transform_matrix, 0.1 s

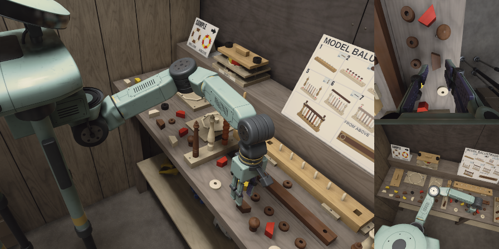R 548 -421 66, -1 1 -100, -100 4 1, 38. Base. Camera 113 -821 763, 41 68 -61, 86 -51 0
matrix: -0.040 -0.999 -0.006 0.548 -0.999 0.040 0.005 -0.421 -0.005 0.006 -1.000 0.066; gripper: 0.038
base: 0.000 0.000 0.000

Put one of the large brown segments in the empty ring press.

matrix: 0.017 -1.000 0.004 0.547 -1.000 -0.017 0.001 -0.427 0.000 -0.004 -1.000 0.061
